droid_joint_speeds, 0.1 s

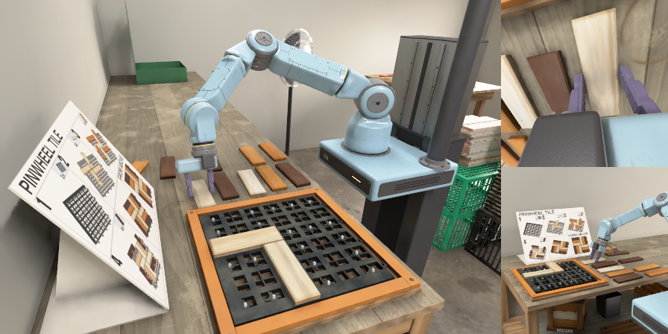R joints 26 66 56 86 -55 57 -74, 645 113 879, -1 35 -94, 100 3 0, 46. Torso joints 539. Base. Camera 777 847 1304, -29 -85 -44, -95 32 0

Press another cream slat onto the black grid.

[0.00, 0.00, 0.00, 0.00, 0.00, 0.00, 0.00, 0.50, 0.000, 0.000, 0.000, 0.00]
